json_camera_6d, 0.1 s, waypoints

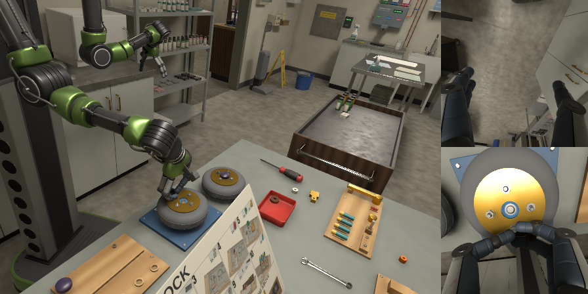R -139 146 860, -14 86 50, -59 33 -73, 0, tips 0 -8 128, 12 10 132, -12 1 127. L -361 -401 1504, -5 79 61, -91 -28 29, 126, tips 0 75 145, 12 -74 147, -12 -74 147. Base. Camera 648, 12 -86 -50
{"right": {"position": [-0.139, 0.146, 0.860], "rotation": [0.791, 0.399, -0.463, -0.595, 0.329, -0.734], "gripper": 0.000, "thumb": [0.000, -0.008, 0.128], "index": [0.012, 0.010, 0.132], "middle": [-0.012, 0.001, 0.127]}, "left": {"position": [-0.361, -0.401, 1.504], "rotation": [-0.405, 0.537, -0.740, -0.913, -0.285, 0.293], "gripper": 0.126, "thumb": [0.000, 0.075, 0.145], "index": [0.012, -0.074, 0.147], "middle": [-0.012, -0.074, 0.147]}, "base": [0.000, 0.000, 0.000]}

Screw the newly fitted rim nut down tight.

{"right": {"position": [-0.138, 0.146, 0.862], "rotation": [0.469, 0.492, -0.733, -0.875, 0.143, -0.464], "gripper": 0.000, "thumb": [0.000, 0.002, 0.122], "index": [0.012, -0.003, 0.124], "middle": [-0.012, -0.001, 0.126]}, "left": {"position": [-0.361, -0.401, 1.503], "rotation": [-0.412, 0.538, -0.735, -0.910, -0.289, 0.299], "gripper": 0.126, "thumb": [0.000, 0.075, 0.145], "index": [0.012, -0.074, 0.147], "middle": [-0.012, -0.074, 0.147]}, "base": [0.000, 0.000, 0.000]}
